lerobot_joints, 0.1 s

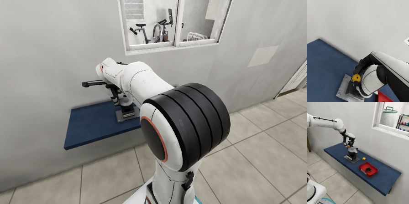R joints 6 -5 111 -27 45 14, 608 -77 145, 1 0 -100, 92 -38 1, 21, tips 16 47 175, 34 86 177, 10 92 178, -14 60 80, -31 59 72. Torso joints 336. Base. Camera 8 103 613, 60 -49 -64, -63 -78 0
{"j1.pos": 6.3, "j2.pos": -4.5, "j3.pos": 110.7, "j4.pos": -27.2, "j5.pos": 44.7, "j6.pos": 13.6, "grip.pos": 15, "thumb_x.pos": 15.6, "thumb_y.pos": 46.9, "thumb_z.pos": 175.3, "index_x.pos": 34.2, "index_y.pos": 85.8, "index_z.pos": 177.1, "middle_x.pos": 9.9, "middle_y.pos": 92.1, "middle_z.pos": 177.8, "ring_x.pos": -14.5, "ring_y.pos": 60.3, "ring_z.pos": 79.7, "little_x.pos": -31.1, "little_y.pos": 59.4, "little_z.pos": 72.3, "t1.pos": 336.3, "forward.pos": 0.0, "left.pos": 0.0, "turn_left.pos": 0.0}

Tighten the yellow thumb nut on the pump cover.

{"j1.pos": 2.0, "j2.pos": -2.7, "j3.pos": 108.6, "j4.pos": -43.4, "j5.pos": 53.8, "j6.pos": 35.7, "grip.pos": 4, "thumb_x.pos": 27.0, "thumb_y.pos": 79.3, "thumb_z.pos": 162.6, "index_x.pos": 31.2, "index_y.pos": 73.2, "index_z.pos": 172.7, "middle_x.pos": 8.3, "middle_y.pos": 72.8, "middle_z.pos": 169.8, "ring_x.pos": -14.8, "ring_y.pos": 60.6, "ring_z.pos": 79.7, "little_x.pos": -30.2, "little_y.pos": 59.1, "little_z.pos": 72.8, "t1.pos": 336.5, "forward.pos": -0.1, "left.pos": 0.0, "turn_left.pos": 0.0}
